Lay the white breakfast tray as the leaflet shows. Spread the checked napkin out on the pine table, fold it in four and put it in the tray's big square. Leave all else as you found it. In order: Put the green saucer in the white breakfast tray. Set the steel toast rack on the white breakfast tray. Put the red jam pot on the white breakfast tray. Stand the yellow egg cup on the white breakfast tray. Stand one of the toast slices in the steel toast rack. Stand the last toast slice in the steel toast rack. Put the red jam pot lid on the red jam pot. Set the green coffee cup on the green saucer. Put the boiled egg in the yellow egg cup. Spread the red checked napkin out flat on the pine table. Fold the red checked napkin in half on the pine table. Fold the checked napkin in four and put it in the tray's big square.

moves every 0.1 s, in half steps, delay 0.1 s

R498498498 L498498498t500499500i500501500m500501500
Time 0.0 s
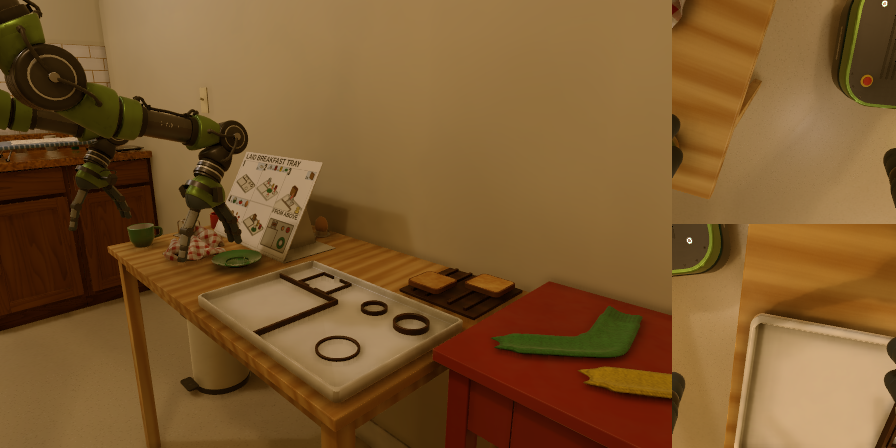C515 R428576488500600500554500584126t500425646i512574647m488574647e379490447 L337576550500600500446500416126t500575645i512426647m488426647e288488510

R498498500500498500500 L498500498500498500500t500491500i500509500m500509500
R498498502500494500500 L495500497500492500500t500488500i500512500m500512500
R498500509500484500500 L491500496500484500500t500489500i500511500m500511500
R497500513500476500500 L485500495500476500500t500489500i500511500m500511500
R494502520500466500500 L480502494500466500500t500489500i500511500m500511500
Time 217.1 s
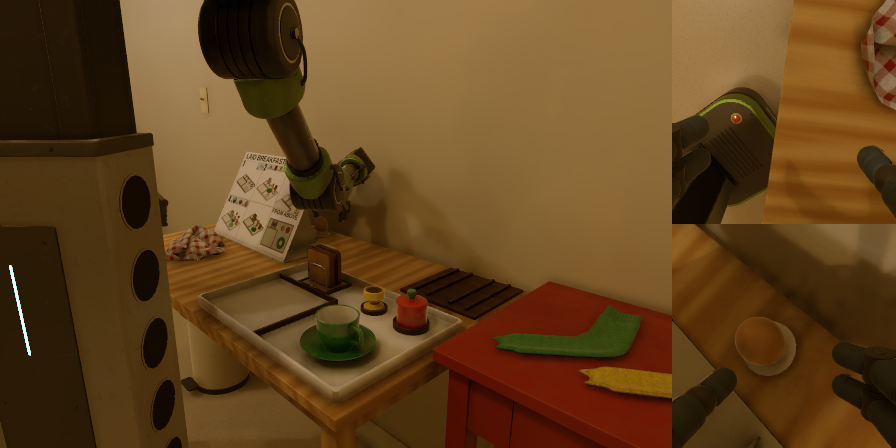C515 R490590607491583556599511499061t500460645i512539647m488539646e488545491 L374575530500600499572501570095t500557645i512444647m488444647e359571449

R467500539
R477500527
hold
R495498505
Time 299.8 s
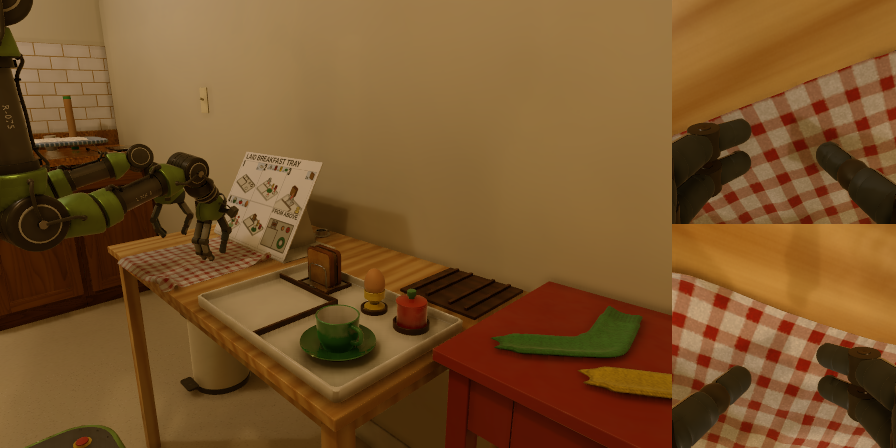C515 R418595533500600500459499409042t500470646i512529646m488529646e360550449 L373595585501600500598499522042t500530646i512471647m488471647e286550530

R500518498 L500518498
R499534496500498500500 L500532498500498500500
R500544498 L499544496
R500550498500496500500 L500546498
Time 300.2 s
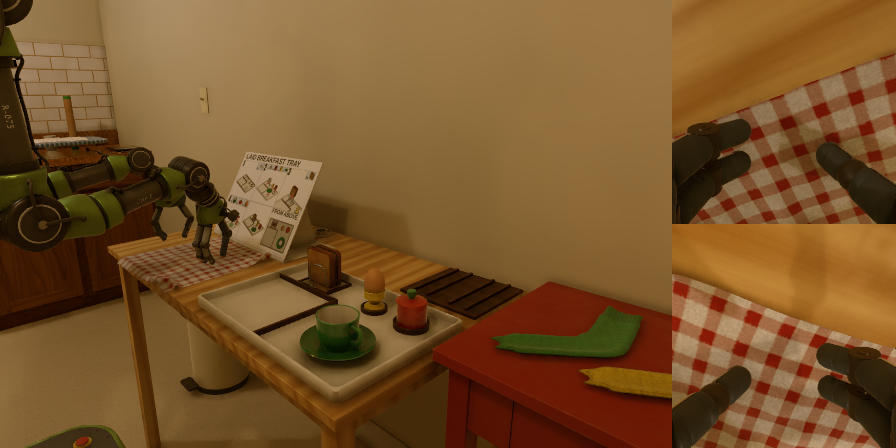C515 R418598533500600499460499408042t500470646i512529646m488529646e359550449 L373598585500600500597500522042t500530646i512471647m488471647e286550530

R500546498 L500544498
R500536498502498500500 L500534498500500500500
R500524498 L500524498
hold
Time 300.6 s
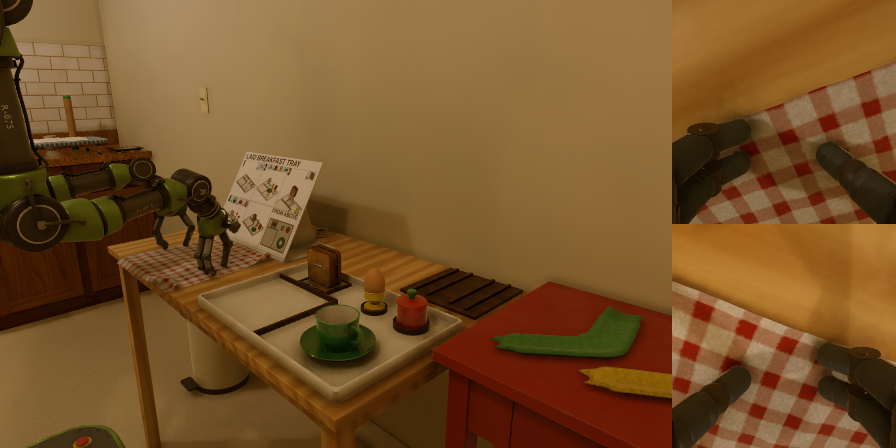C515 R418605533500600500461500408042t500470646i512529646m488529646e359550448 L373605585500600500597500523042t500530646i512471647m488471647e286550530

hold
Li500501500
hold
Ri500500501 Lt500501499
hold
R498506498t500505500i500496501m500496501 Lt500495500i500505500m500505500
Lt500496500
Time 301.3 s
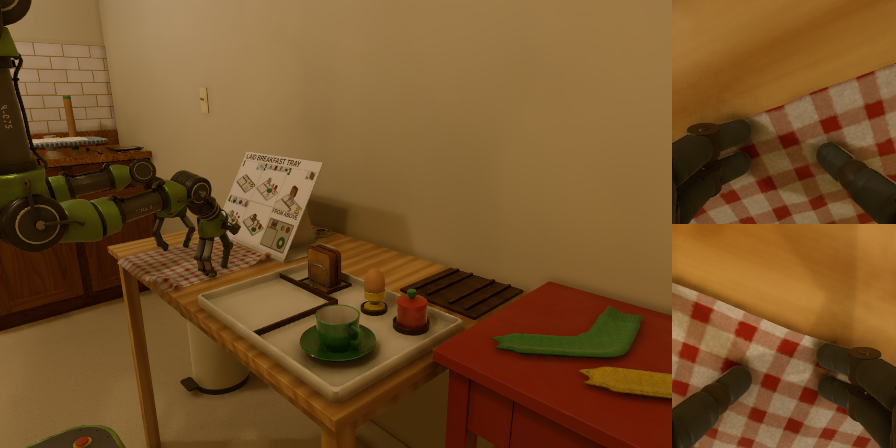C515 R418605533500600500461500408042t500470646i512529646m488529646e359550448 L373605585500600500597500523042t500530645i512471646m488471646e286550530

Rt500505500i500495500m500496500 L500506498500500500500t500496500
Rt500505500i500495500m500495500 Lt500495500i500504500m500505500
Rt500505500i500495500m500495500 Li500504500
Rt500505500i500496500m500495500 Lt500496500i500504500m500504500
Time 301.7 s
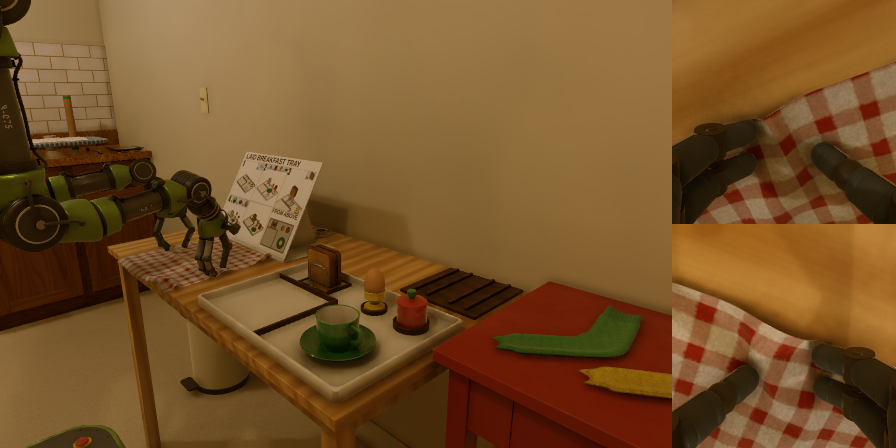C515 R418605533500600500461500408033t500475646i512525646m488525646e359550448 L373605585500600500597500523033t500526645i512475646m488476646e286550530

Rt500506500i500496500m500495500 Lt500496500i500504500m500504500
Rt500506500i500496500m500495500 Lt500496500i500504500m500504500
Ri500496500m500495500 Lt500496501i500504501m500504501
Rt500506499i500496500m500495500 Lt500496501m500504501
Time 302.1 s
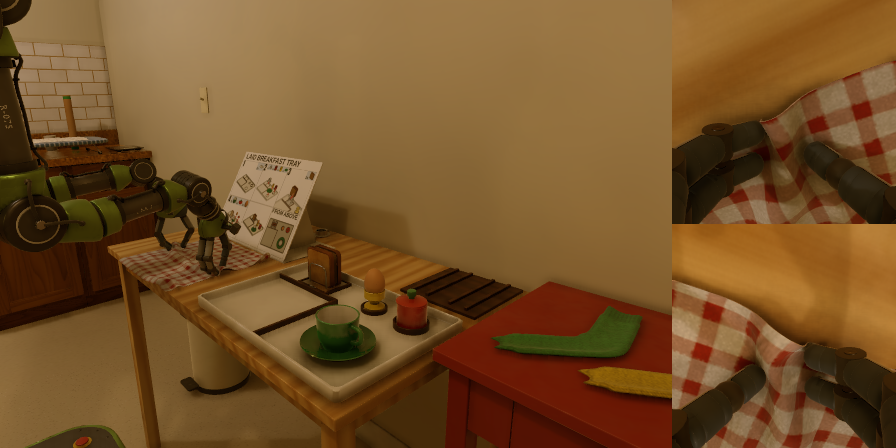C515 R418605534500600501461501408023t500480646i512521646m488520646e359550448 L374605585500600500597500523023t500521645i512480646m488481646e286550530

R497508495t500506499i500496500m500495500 Lt500496500i500504500m500504500
Ri500496500m500496500 Lt500495500i500505500m500505500
Rt500505500i500497501m500496500 Lt500494500i500505500m500505500
Ri500497500m500496500 Li500504500m500505500
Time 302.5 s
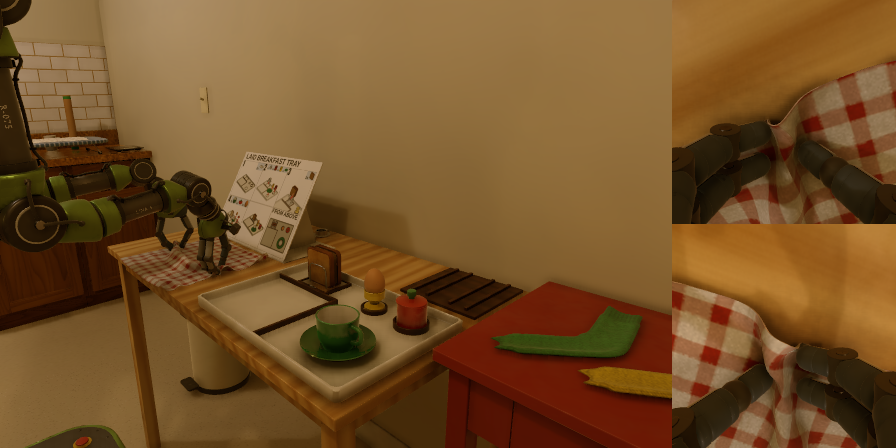C515 R418605533500600501461501408014t500484645i512516646m488515646e359550448 L374605585500600500597500523017t500518646i512483646m488484647e286550530

Rt500504500i500497500m500496500 Lt500495500i500504500m500505500
Rt500505500i500496501m500496501 Lt500495500i500504500m500505500
Rt500505500m500496501 Lt500495500i500504500m500505500
R497510495t500505500i500496500m500495500 Lt500495500i500504500m500505500
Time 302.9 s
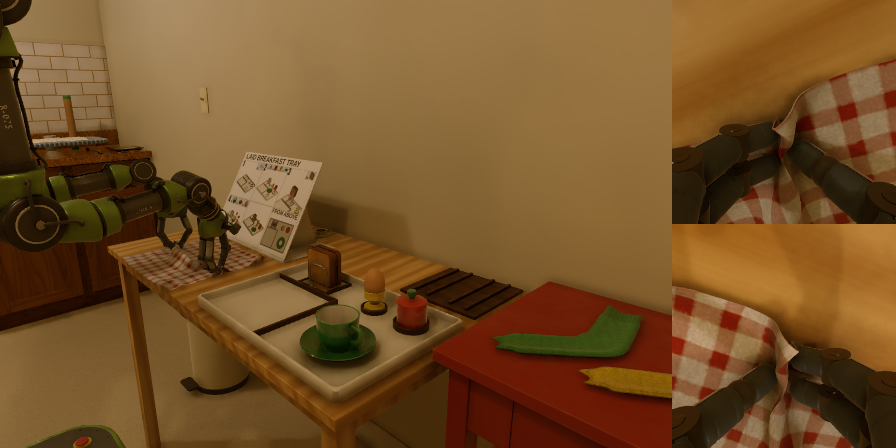C515 R418605534500600501461501408006t500488646i512512646m488510646e359550448 L374605585501600500597499523004t500511645i512489646m488491647e286550530

Rt500506500i500495500m500495500 Lt500501500i500504500m500505500
R497508496t500506500i500495500m500494500 Lt500501500i500505500m500505500
Rt500507499i500495500m500494500 Li500505500m500505500
Rt500502499i500495500 Li500505500m500504500
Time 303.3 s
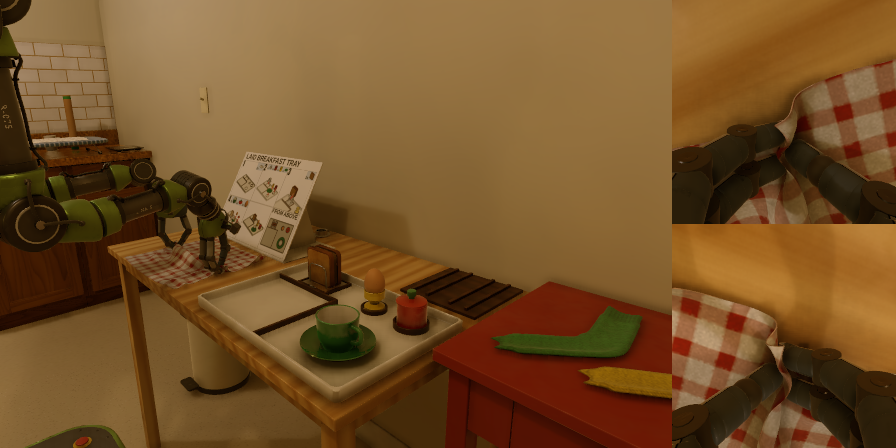C515 R418605534500600501461501408000t500491647i512507647m488506647e359550448 L374605584500600500597500523000t500510645i512493646m488496647e286550530

Ri500494500 Li500505500
Rt500506498i500497499m500496498 Lt500497499i500502499m500502499
Rt500513495i500494497m500492496 Lt500491496i500506497m500507497
R499508496t500519491i500490494m500488493 Lt500485493i500510495m500511494
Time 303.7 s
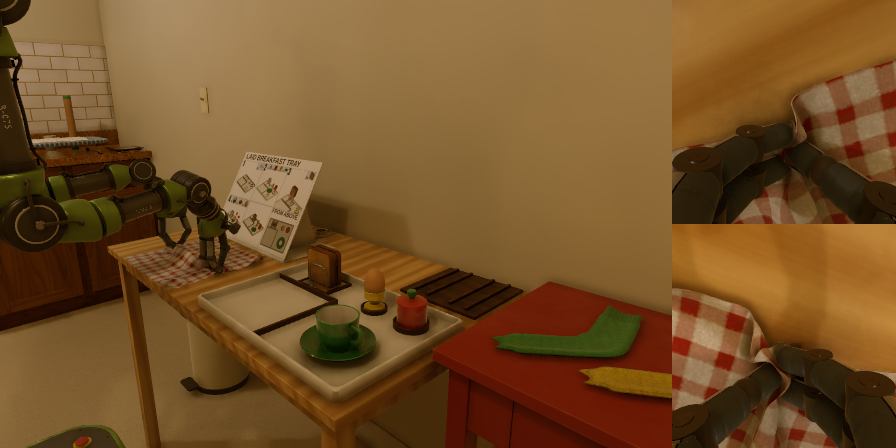C515 R418605534500600501461501408000t500490647i512504647m488503647e359550448 L373605584500600500597500523000t500511646i512497647m488498647e286550530

Rt500520490i500488494m500486493 Lt500483492i500511494m500513493
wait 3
R499500494 L498498500
R499490494 L498488500
R502472498496500501500 L500470502
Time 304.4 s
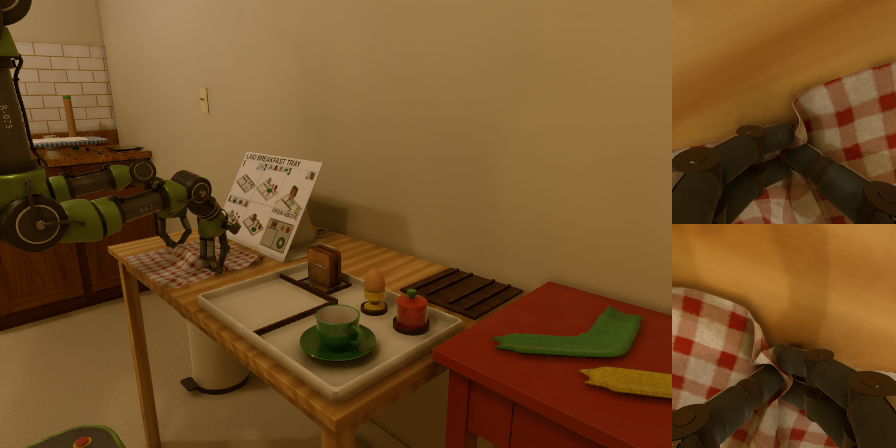C515 R418605534500600501461501408000t500492646i512504646m488503647e359550448 L373605584500600500597500523000t500509645i512498646m488499646e286550530

R505452503 L503450505
R509430513498498500500 L509430513
R516416519 L517416521
R527406531500494500500 L527406531500500502500
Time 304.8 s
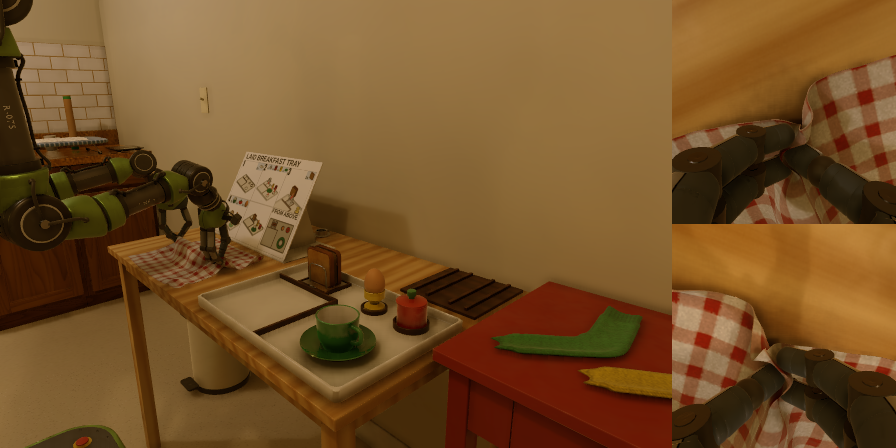C515 R419598534500600499462499408000t500492646i512504646m488503647e360550449 L375598586500600500597500523000t500509645i512498646m488499646e287550531

R535402540498492500500 L535402542
R541398551498490500500 L541398551
R544396554500490500500 L544396556
R546394556500490500500 L546394556
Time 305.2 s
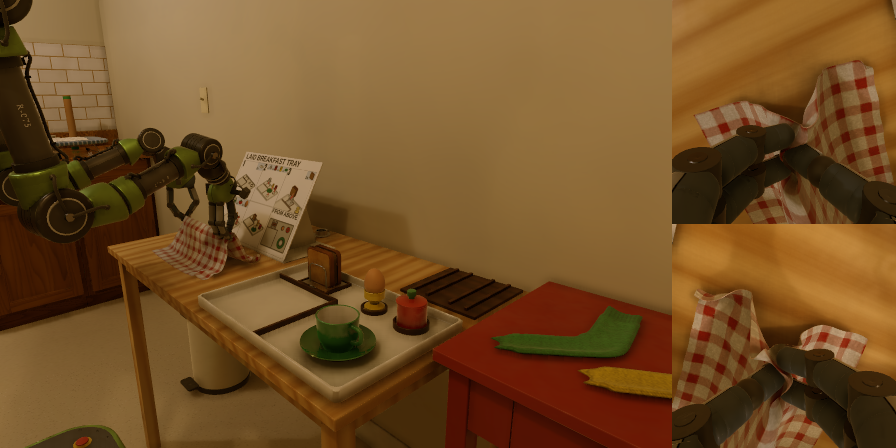C515 R425582541499600499466499406000t500492646i512504646m488503647e367549458 L380582592499600500597501523000t500509645i512498646m488499646e295549537

R546396554500490500500 L546396556
R543402550500490500500 L543402550
R538414545500490500500 L538414545
R530434535 L530432535
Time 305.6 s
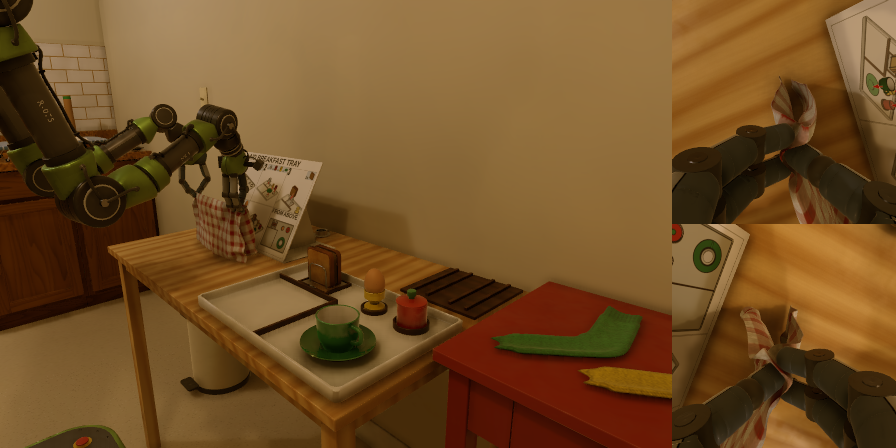C515 R432566550499600499471499404000t500492646i512504646m488503647e377545470 L388566601499600500597501523000t500509645i512498646m488499646e307545547

R521452524 L519452525
R511472512 L509472514
L503486505
R500494500
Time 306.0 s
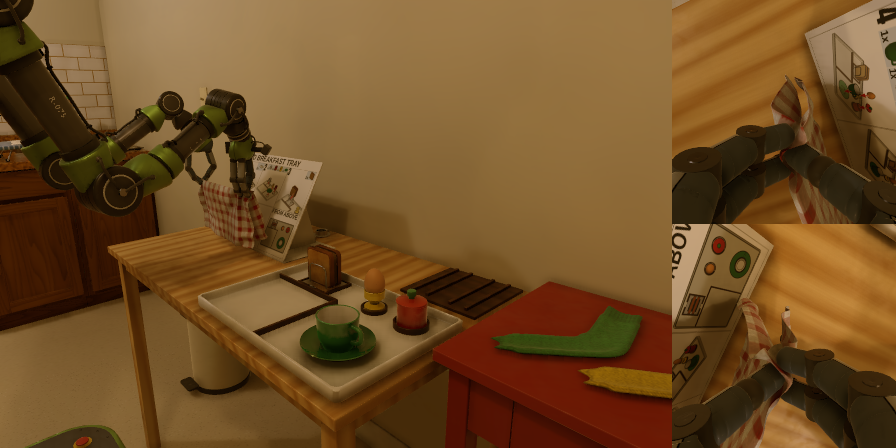C515 R436559554499600499473499404000t500492646i512504646m488503647e383542477 L391559605499600500597501523000t500509645i512498646m488499646e314542553

hold
hold
hold
hold
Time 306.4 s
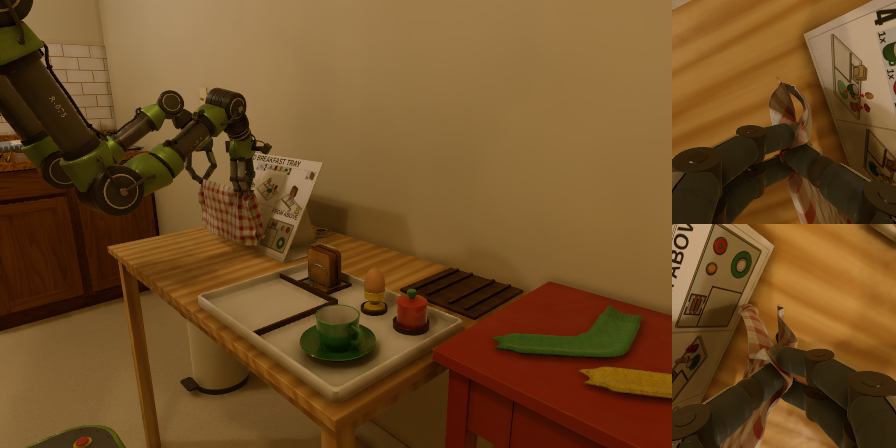C515 R436559554499600499473499404000t500492646i512504646m488503647e383542478 L392559605499600500597501523000t500509645i512498646m488499646e315542553

hold
R495506497500498498500 L495506497500502500500
R491516494 L493516493500504498500
R483532487502496500500 L485532485500506498500
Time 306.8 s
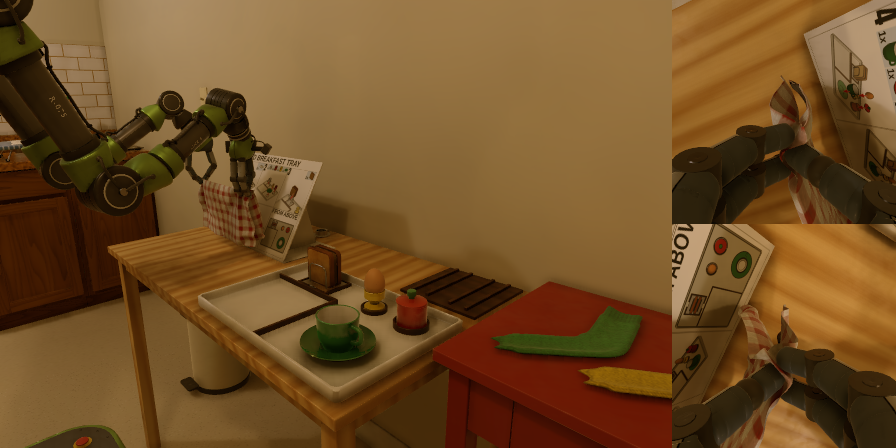C515 R436559554500600499473499404000t500492646i512504646m488503647e383542477 L391559605499600500597501522000t500509645i512498646m488499646e314542553

R475548479502496500500 L475546477500508498500
R463562467502494500500 L463560467500510498500
R452570457 L452570457
R441574449 L442576446500506500500
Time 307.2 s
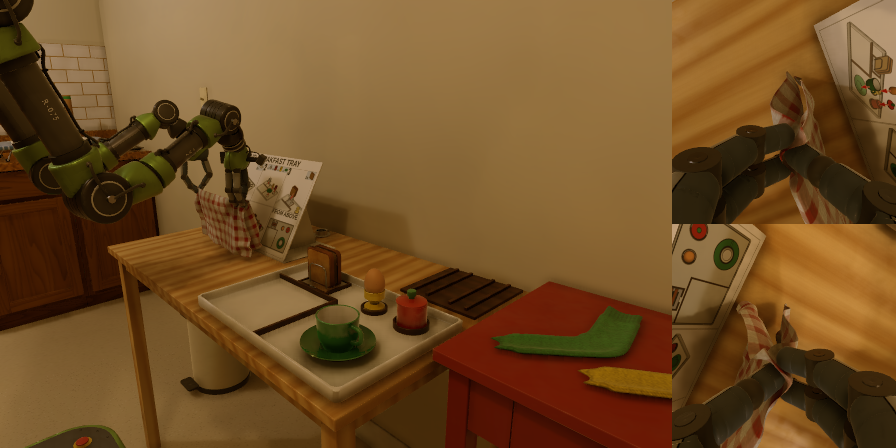C515 R432567551500600499476499403000t500492646i512504646m488503647e379544473 L388567602500600500598500518000t500509645i512498646m488499646e310544549

R435576442502498500500 L435576440
R430576437 L430576437
R428574435 L428574435
R427574433 L427574433
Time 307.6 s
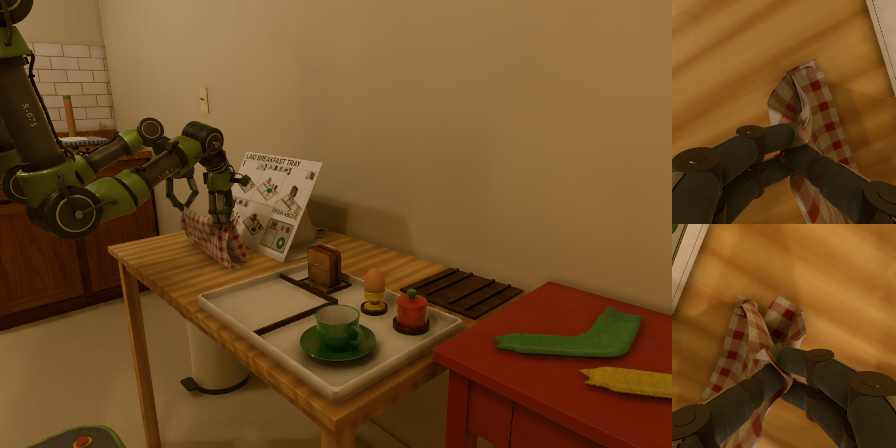C515 R422579542500600500477500403000t500492646i512504646m488503647e369548461 L377579593500600500599500516000t500509645i512498646m488499646e297548540

R427574433 L427574433
R430572435 L430572437
R432568438 L432570438
R438564445 L437564443
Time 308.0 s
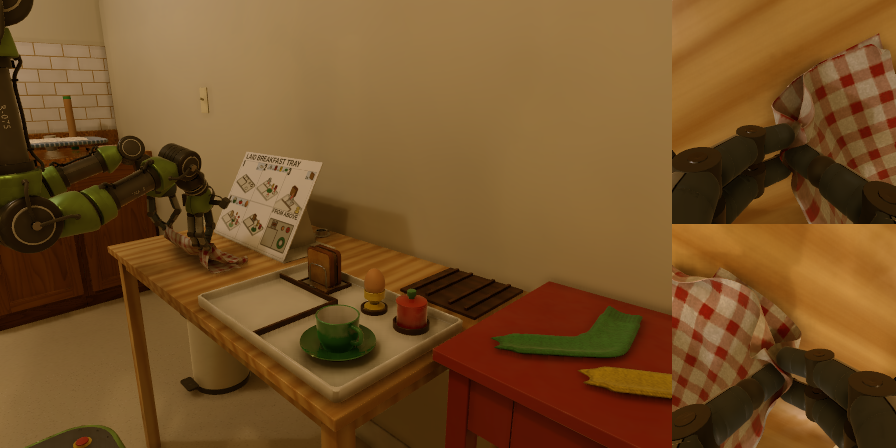C515 R410591532500600500477500403000t500492646i512504646m488503647e358550447 L366591583500600500599500516000t500509645i512498646m488499646e283550528

R445558450 L443558448
R452550457 L452550457
R460542463 L460542463
R470530473 L470530473
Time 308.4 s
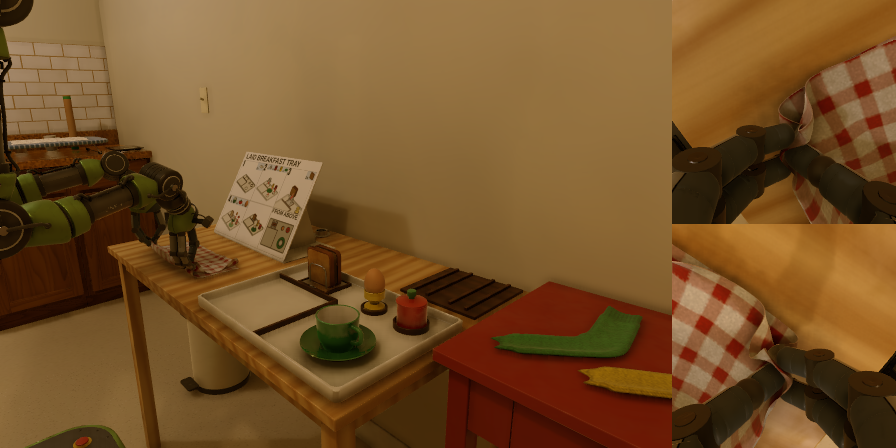C515 R401600524500600500477500403000t500492646i512504646m488503647e351549436 L357600575500600500599500516000t500509645i512498646m488499646e273549520

R480520482 L478522482
R487512488 L488512490
hold
hold
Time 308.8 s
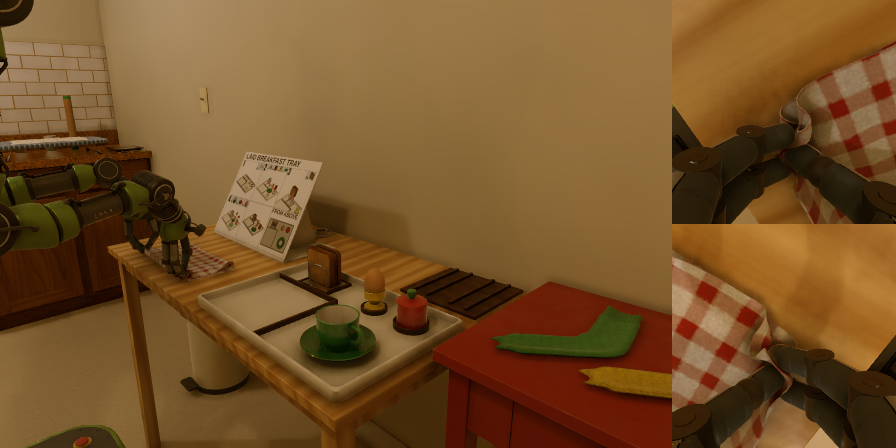C515 R398603522500600500477500403000t500492646i512504646m488503647e348548431 L354603572500600500599500516000t500509645i512498646m488499646e268548517

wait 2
Rt500515492i500492495m500490494 Lt500488494i500507496m500509495
Rt500500497i500506499m500505498 Lt500501498i500493499m500494499
R500498500t500484499i500519500m500516500 Lt500517501i500477501m500477501
Rt500477500i500524501m500521500 Lt500523501m500472501
Rt500478501i500522501m500523501 Li500478502
